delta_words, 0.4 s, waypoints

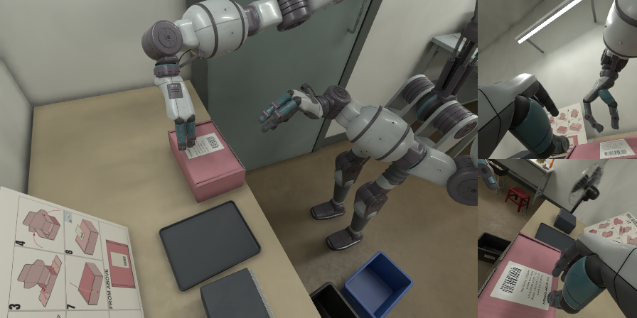R -116 541 556, 0 100 -2, 29 -2 -96, 29, tips 21 33 154, 30 82 155, 6 82 154. L 109 494 579, -81 45 -39, 27 86 44, 27, tips 21 -25 153, 22 -90 155, 9 -54 93. Base. Camera 1474, 5 75 66, 100 -7 0

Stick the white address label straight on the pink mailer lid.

R left 1 up 58 away 39 cw 7 open 6t501497500i500504500m500504500 L right 2 down 2 away 1 tipaway 0 open 1t500500500i500500500m500499500 B500500500
